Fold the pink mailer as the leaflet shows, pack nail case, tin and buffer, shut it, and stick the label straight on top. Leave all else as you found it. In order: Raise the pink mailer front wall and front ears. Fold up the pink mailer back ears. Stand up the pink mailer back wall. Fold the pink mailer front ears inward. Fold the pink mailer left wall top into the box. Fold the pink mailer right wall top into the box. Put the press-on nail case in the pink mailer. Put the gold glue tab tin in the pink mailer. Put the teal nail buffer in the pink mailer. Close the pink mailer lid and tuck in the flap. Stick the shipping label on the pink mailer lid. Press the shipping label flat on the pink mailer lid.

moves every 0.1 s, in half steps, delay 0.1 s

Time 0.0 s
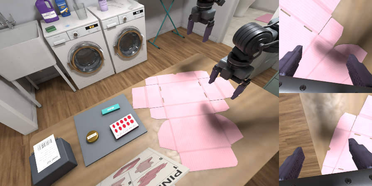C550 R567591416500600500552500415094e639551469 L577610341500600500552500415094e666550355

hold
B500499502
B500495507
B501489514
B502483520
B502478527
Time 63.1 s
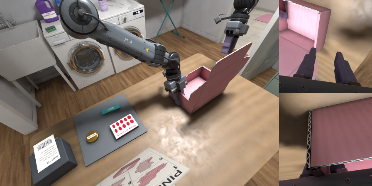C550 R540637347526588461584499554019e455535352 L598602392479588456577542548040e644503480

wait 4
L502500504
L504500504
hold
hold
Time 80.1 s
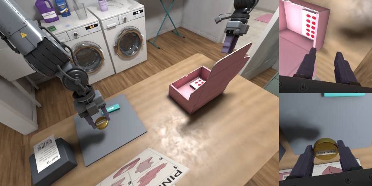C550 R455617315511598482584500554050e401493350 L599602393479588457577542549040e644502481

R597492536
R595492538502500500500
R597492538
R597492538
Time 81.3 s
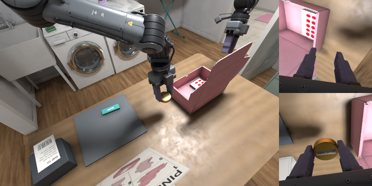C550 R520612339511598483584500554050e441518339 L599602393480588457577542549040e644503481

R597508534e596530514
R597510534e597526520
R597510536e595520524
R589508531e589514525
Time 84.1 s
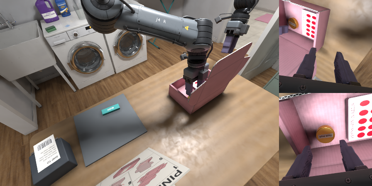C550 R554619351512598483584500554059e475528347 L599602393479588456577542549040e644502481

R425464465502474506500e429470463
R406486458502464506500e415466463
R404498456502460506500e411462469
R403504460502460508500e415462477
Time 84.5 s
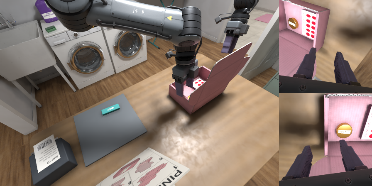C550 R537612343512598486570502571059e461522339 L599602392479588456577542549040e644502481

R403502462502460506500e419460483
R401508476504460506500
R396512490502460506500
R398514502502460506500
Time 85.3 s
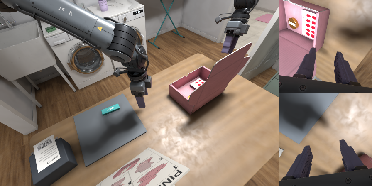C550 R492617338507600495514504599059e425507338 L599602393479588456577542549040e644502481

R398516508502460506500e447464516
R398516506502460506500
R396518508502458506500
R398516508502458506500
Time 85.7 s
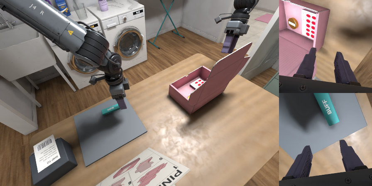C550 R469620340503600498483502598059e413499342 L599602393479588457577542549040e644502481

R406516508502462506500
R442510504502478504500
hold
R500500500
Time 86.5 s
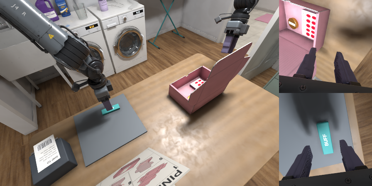C550 R452625341500600500461500592059e405495346 L599602392479588456577542549040e644502481

R502562502
R500528500
R498512498498500502497
R500508500
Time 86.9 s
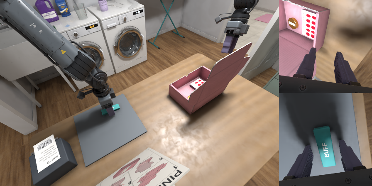C550 R452636341500600500461500592053e411503346 L599602392479588456577542549040e644502481

R500502500500500500497
hold
R500500498500500500497
hold
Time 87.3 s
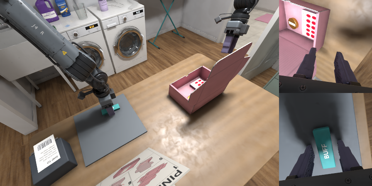C550 R452637341500600500461500592047e411503346 L599602393479588456577542549040e644502481

R502500500500500500497
hold
R500500500500500500497
hold
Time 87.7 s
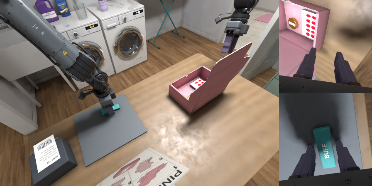C550 R452637341500600500461500592041e411504346 L599602393479588457577542549040e644502481

R500500500500500500497
hold
R500500500500500500497
hold
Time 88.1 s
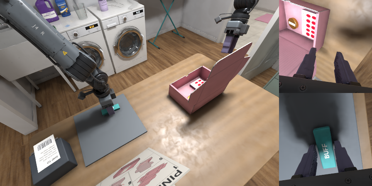C550 R452637341500600500461500592035e411504346 L599602393479588456577542549040e644502481

R500500500500500500497
hold
R500500500500500500497
hold
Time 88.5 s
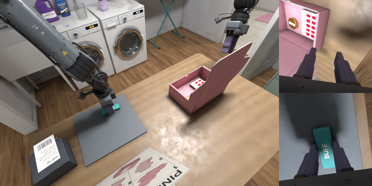C550 R452637341500600500461500592029e411504346 L599602393479588457577542549040e644502481

R500500500500500500497
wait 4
R502456500e484468495
R510414500
R532414501500498500500
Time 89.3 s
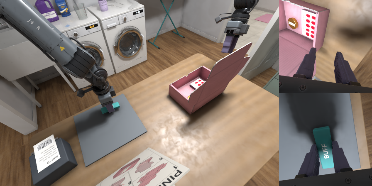C550 R453630341500600500461500592029e410501345 L599602393480588457577542549040e644502481

R562434508500496500500
R586458509500494500500
R596478508502494500500
R602488508502494500500
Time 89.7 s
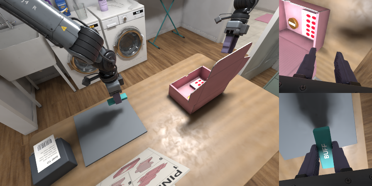C550 R468617342500600500458500591029e410496343 L599602393479588456577542549040e644502481

R602488510500494500500e575532467
R600488510500496500500e579528467
R598488510500496500500
R600488510500494500500
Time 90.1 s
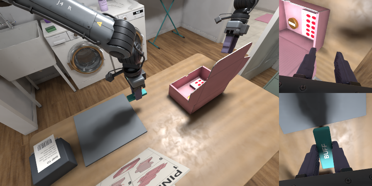C550 R490615344500600500455500589029e426503336 L599602393479588456577542549040e644503481

R600490510500494500500
R600492514500496500500
R597494522500496500500
R597500530500494500500e596520500
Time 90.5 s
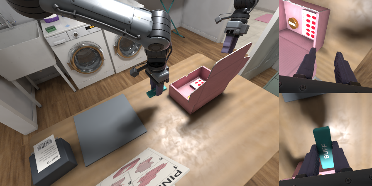C550 R512613347500600500451500587029e445510332 L599602392480588456577542549040e644503481

R593506538500494500500e598520508
R590510543500494500500e593524516
R586512549e591524523
R586512549500496500500
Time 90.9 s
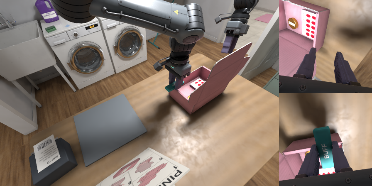C550 R533614356500600500447500585029e466515334 L599602393479588457577542549040e644503481

R580512545
R549508528
R516502509
hold
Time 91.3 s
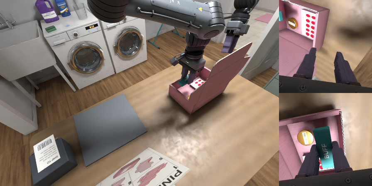C550 R547616364500600500446500584029e483519340 L599602393480588457577542549040e644502481

hold
R500536500
R500574500
R498586502
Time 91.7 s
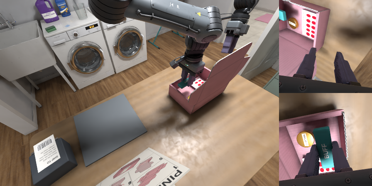C550 R547622363500600500446500584029e483520341 L599602392479588456577542549040e644502481

R500578500
R500554500
R500530500
R500514498
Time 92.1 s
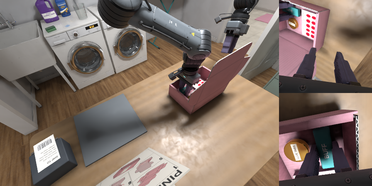C550 R547637364500600500446500584029e486526348 L599602393479588457577542549040e644502481

R500508500500500500508
R500504502
hold
hold
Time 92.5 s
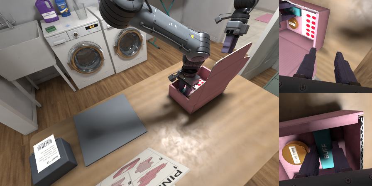C550 R547638364500600500446500584029e487527349 L599602393479588457577542549040e644502481

hold
hold
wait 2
R500460500e493482478 L510474494505492526504
R500420500 L522446491512486550500
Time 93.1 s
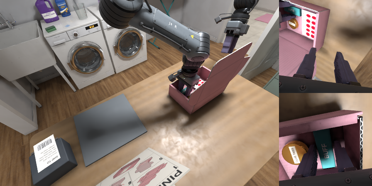C550 R547637364500600500446500584037e487527349 L598602393477587457575544549040e644502481

R504404494 L532436489514484559500
R498412500500500500489 L526438491514482561500
R490440510 L524438491514482561500
R483468517 L523438485514484559500
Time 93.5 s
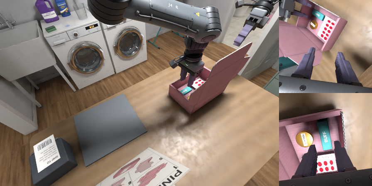C550 R547618364501600500446501584037e483520341 L605588390446574460542565563044e646496482

R479484525 L517442477514484559500
R479490525 L507448462514484559500
R479498525 L492464450512484558500
R481506523 L480480441512484560500
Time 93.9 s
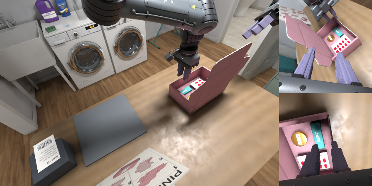C550 R542614369500600500446500584026e479520340 L608576383423549458503568573044e647498478

R487506514 L474492439514484561500
L472498437514484559500
R500500500 L472500439512484556500e450580448
L472500445512484552500e442580452
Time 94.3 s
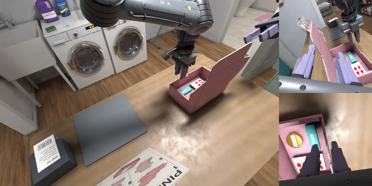C550 R540615372500600500446500584026e478521341 L602574370414515451465552578044e641512466

L481500467507490532500e461548471
L496500488502496510500
hold
L500500500500500500500
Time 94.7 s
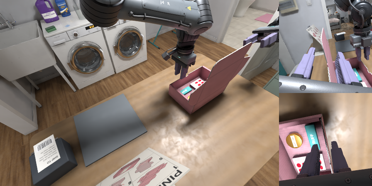C550 R540615372500600500446500584026e478521341 L600574364416500446451540577044e633522459

hold
R500504500 L498500500
R500528500 L490500494
R500550500 L478500487500500500460e484516493
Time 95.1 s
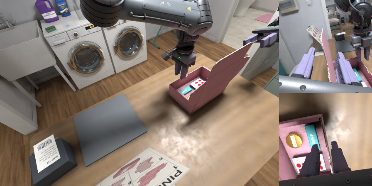C550 R541616372500600500446500584026e478521341 L599574363416500446451540577044e633523459

R498552502 L471500483500500500460e478524491
R500540500500500500474 L471500485500500500460e478522493
R500522500 L472500493e482518501
L476502499e484516507
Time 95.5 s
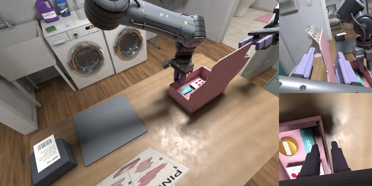C550 R540627372500600500446500584026e479525344 L593574360416500446451540577043e629527458

L482504507500500500464e488514512
L488504512498500498500e491510514
L492506512490500494500
L496504508477500485500
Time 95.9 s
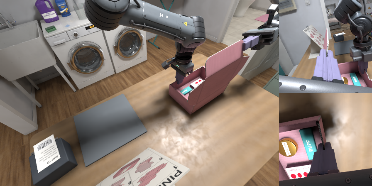C550 R540627372500600500447500585002e479525344 L589575362416500446451541577002e626530460

L494510512453500470500
L491516516434500457500
L489522516426500453500
L491526514424500451500
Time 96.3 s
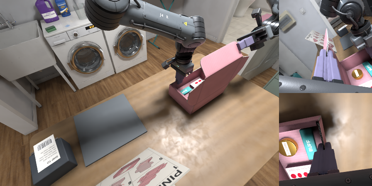C550 R540627372500600500447500585002e479525344 L587578365415500447466577554002e627529462

L494528510424500451500
L496530506424500451500
R500500500 L500530500424500451500
L502530494426500451500
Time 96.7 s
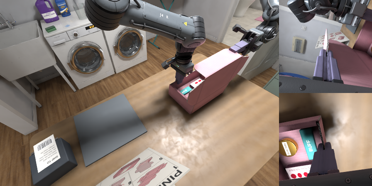C550 R540627372500600500447500585002e479525344 L586584367415500447500600499002e629527462

L504528490426500451500
L506528488426498451500
L511524484426498451500
L511520482430498455500
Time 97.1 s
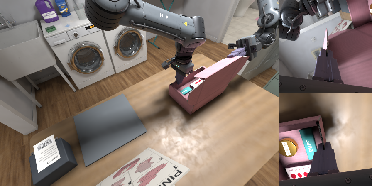C550 R540627372500600500447500585002e479525344 L587590365415500447534577446002e629526457

L506512488457500472500
L502504496
L500502500498498498500
hold
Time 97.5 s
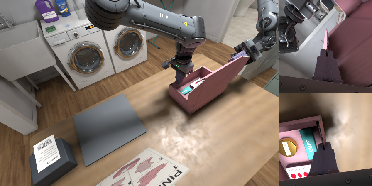C550 R540627372500600500447500585002e479525344 L588592363415500447545554429002e628526453

hold
R500500500500500500523 L496490508535500523523
L489480516572500547500
L491474520582500553500e507498538
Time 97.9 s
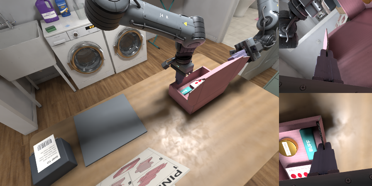C550 R540627372500600500447500585002e479525344 L587591364415500447537572441002e629526454

R500492500 L499470518580500551500
R498458498e499480482 L517472523570500545500
R494424492 L531478525553500532500
R483420473504500494500 L533486519520510501500
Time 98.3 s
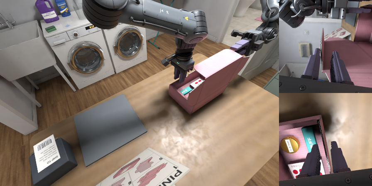C550 R540620371500600500447500585025e478523342 L589585369416501447506600492025e630526462

R468432455508500488500 L526494511489522470500
R456442434511500484500 L522496501476526455500
R455450432513500480500 L522498505474526453500
R451454432515500479500 L524500507474526455500
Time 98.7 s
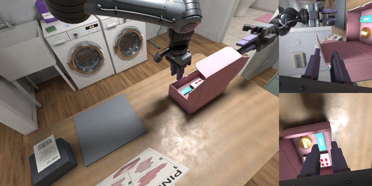C550 R532605360510599506447500585025e462515334 L595583371411518459526595484025e637517458

R453456430515500479500 L524502505474526455500
R469458425515500479500 L522504503476526453500
R489462422515500479500 L524504503476526453500
R517470419515500479500 L524506501476526455500
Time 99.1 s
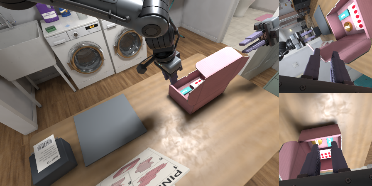C550 R524596344526595517447500585025e438505332 L600584372414542470551575459025e643505454

R541476420515500479500e512488490 L522508501476526455500
R553480422513500478500e531492487 L522510499476526453500
R551484428513500480500 L522510497476524453500
R530490457508500488500 L520512495476524455500
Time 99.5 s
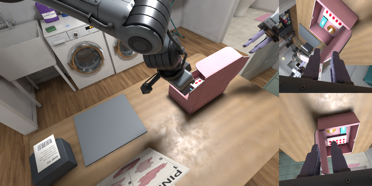C550 R533590326541587527446499584025e438501330 L605586372428566476562544435025e647497452

R508496488 L518514495476526455500
L514516495476526453500
L514514495478524457500
L510508496487514475500
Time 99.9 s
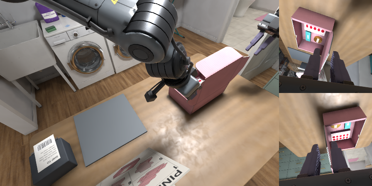C550 R535589323544585529446499584025e441501329 L609589371450582474557508418025e648493454

L504502498494504492500
hold
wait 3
L498502498
hold
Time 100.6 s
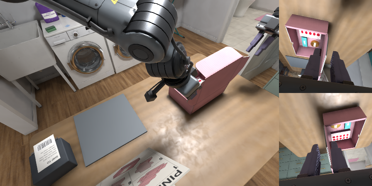C550 R535590323544585529446499584025e441501329 L610589371455585472553500416025e649492454

hold
hold
R510524510496502498500 L486522491496500498500
R517544519492502494475 L473544485492502496475e491520480
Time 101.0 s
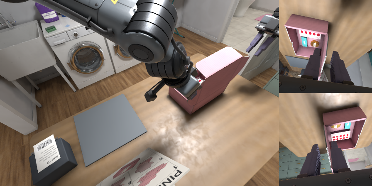C550 R535590323544585529446499584025e441501329 L610590370455585472554501416025e649492454

R515544521 L472544489e491518478
R514530509 L484528489498500498500e493514484
R510514502 L494514494e494512494
R502506504
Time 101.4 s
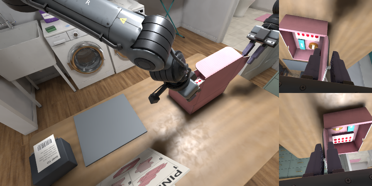C550 R539598326547585526447503585007e443506331 L605598367457585469553496415025e647496450

hold
R498506506500504502500 L500500502500496500500
R496506512500520500500 L496500506500480500500
R493506520500538500500 L489500514500462502500
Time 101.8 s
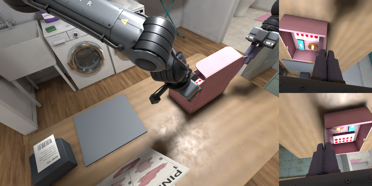C550 R539598326547585525448504585005e443506331 L605599367457585469554496416006e646497450

R491508530502556498500 L479502521498442502500
R493508536502572498500 L473502521498428502500
R498508540502582498500e457528536 L467502517498420504500e492524542
R506508540502584498500 L464502511498416504500e487532520
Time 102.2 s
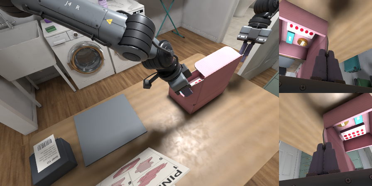C550 R537598331554584504487504599005e431510338 L601599371473584453583496445006e646500463

R512506541502584496500 L460500504498416504500
R516506541502586496500 L458500502498416502500
R523508535504586498500 L460500496498414502500
R527508529504584498500 L462500489498414504500
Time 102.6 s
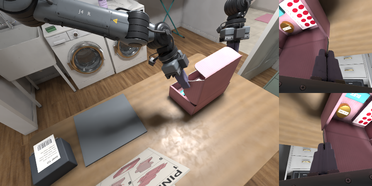C550 R539598339548582470550502586002e429520346 L594599373505583445600498507006e642510464

R527508525504580498500 L467498483498420502500
R523506521504568498500 L471498483498430500500
R515506515504540500500 L482498489498458500500
L492498496
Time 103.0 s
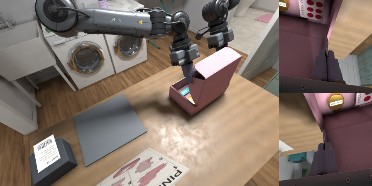C550 R544598344525582449590499543002e445532351 L587599371535583456578500562006e628528457

hold
hold
hold
R498506504502500502532 L498498498500500500528
hold
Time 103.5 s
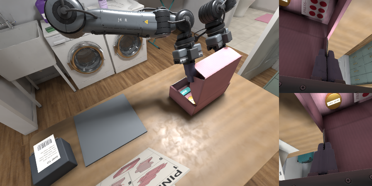C550 R545598344522582448593498537002e447533352 L586599370537583458574500567006e626529456

hold
hold
L500500502
hold
